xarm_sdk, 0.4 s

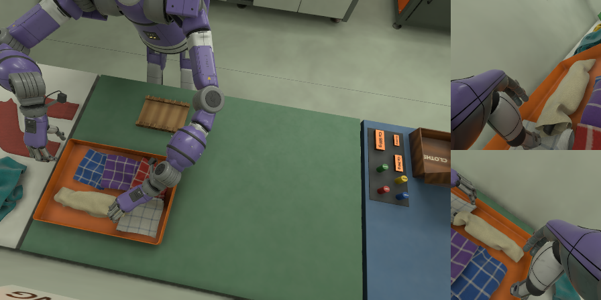R 584 -161 184, 2 0 -100, 100 0 2, 60, tips 15 10 125, 21 84 126, 4 84 125, -12 85 121. L 727 74 61, 37 -37 -85, -60 60 -53, 60, tips 15 -9 124, 21 -84 126, 4 -84 125, -13 -85 122. Base. Camera 805 435 971, -37 -5 -93, -18 98 2
right.set_servo_cartesian([583.8, -160.7, 184.0, 179.0, 0.0, 90.0])
right.set_gripper_position(527)
right.move_thumb(15.2, 9.8, 124.8)
right.move_index(20.9, 84.3, 125.6)
right.move_middle(4.3, 84.3, 124.8)
right.move_ring(-12.4, 85.1, 121.5)
left.set_servo_cartesian([726.8, 73.8, 61.0, -148.1, -0.1, -134.8])
left.set_gripper_position(530)
left.move_thumb(15.1, -9.4, 124.5)
left.move_index(21.0, -84.3, 125.7)
left.move_middle(4.2, -84.2, 125.1)
left.move_ring(-12.6, -84.6, 121.9)
base.move(0.0, 0.0, 0.0)

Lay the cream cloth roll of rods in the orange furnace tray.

right.set_servo_cartesian([577.9, -162.2, 188.0, 179.7, 0.0, 90.1])
right.set_gripper_position(526)
right.move_index(21.4, 84.0, 125.1)
left.set_servo_cartesian([726.8, 72.4, 55.0, -148.1, 0.0, -134.7])
left.move_thumb(15.1, -9.7, 124.5)
left.move_index(21.1, -84.5, 125.7)
base.move(0.0, -0.1, 0.0)
